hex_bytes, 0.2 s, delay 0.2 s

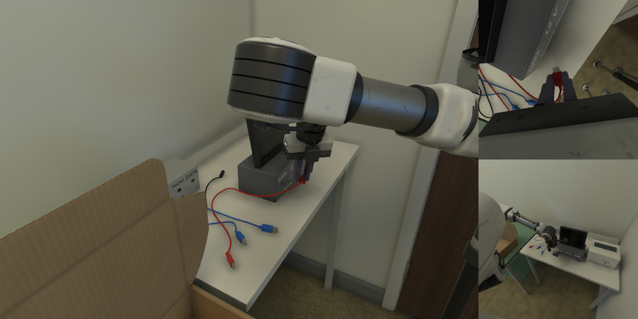R 147 433 719, -7 99 15, 99 5 16, 16. Base. Camera 520, -2 46 89, 100 4 0

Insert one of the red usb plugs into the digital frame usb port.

8A48AC8078937EF50DEFE800800800
